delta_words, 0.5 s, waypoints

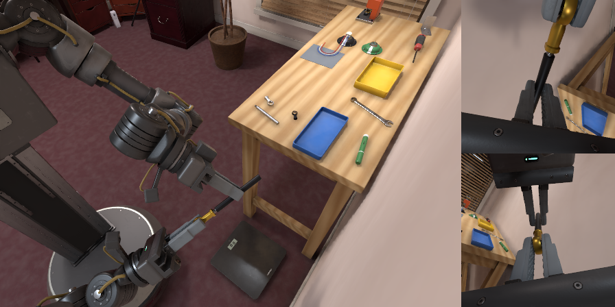R -87 496 213, 81 -34 48, 16 -67 -73, 12. L -13 458 262, 75 62 -22, -24 56 79, 11. Camera 683, -4 79 61, 100 5 0

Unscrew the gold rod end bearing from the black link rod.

R left 1 near 1 tipaway 0 open 20 L up 1 away 1 tipaway 0 close 11
